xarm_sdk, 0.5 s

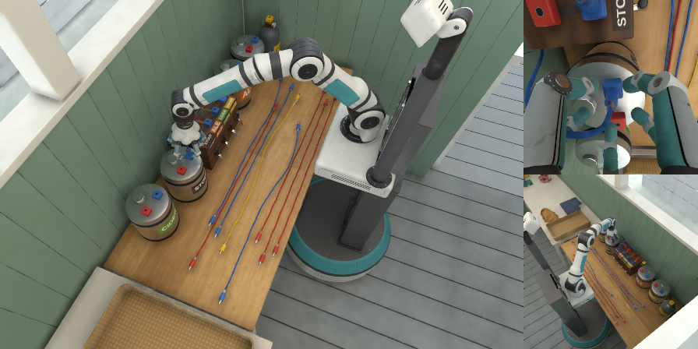R 632 322 244, 9 5 -99, -50 87 0, 57, tips 0 -36 147, 35 -12 146, 21 29 147, -22 30 147, -35 -11 147. Base. Camera 66 958 1395, 20 -47 -86, -92 -38 0
arm.set_servo_cartesian([632.2, 322.0, 244.1, -179.9, 5.8, -149.9])
arm.set_gripper_position(306)
arm.move_thumb(0.0, -36.5, 146.7)
arm.move_index(34.9, -11.6, 146.3)
arm.move_middle(21.2, 29.2, 146.7)
arm.move_ring(-21.6, 29.6, 146.7)
arm.move_little(-34.7, -11.5, 147.0)
base.move(0.0, 0.0, 0.0)

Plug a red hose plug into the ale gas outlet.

arm.set_servo_cartesian([631.9, 322.0, 321.4, -179.9, 5.8, -149.9])
arm.set_gripper_position(307)
arm.move_thumb(0.0, -36.4, 146.7)
arm.move_index(35.0, -11.6, 146.2)
arm.move_middle(21.6, 29.2, 146.1)
arm.move_ring(-21.4, 29.2, 146.6)
arm.move_little(-34.4, -11.7, 147.0)
base.move(0.0, -0.2, 0.0)
